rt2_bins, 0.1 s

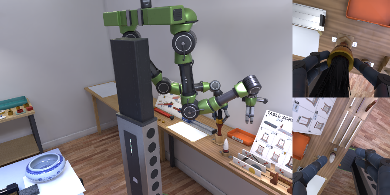R 329 -476 1114, 0 0 -100, -91 -41 0, 56, tips 0 -37 146, 12 36 146, -12 36 146. L 447 -214 988, 0 9 -100, -4 -100 -9, 43, tips 0 30 145, 12 -30 146, -12 -30 146. Base. Camera -895 -1037 1735, 61 72 -34, 74 -66 -9

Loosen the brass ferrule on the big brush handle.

0 128 128 128 128 128 128 141 128 128 128 128 128 128 128 128 128 128 128 128 128 128 150 198 128 132 129 128 124 129 128 124 129 128 128 128
